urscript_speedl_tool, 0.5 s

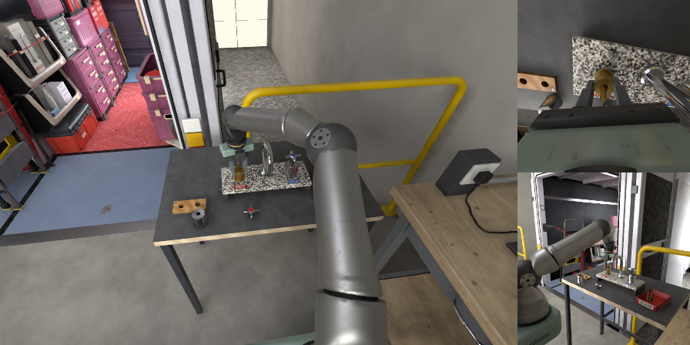R -75 631 666, 0 100 0, 93 0 37, 35. Base. Head -8 44. Camera 735, 0 70 72, 100 0 0

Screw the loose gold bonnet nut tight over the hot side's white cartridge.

speedl(in_tool([0.000, 0.002, 0.001, 0.01, 0.01, 2.19]), a=5)
rq_move(197)
set_base([0.000, 0.000, 0.000])
set_head([0.00, 0.00])
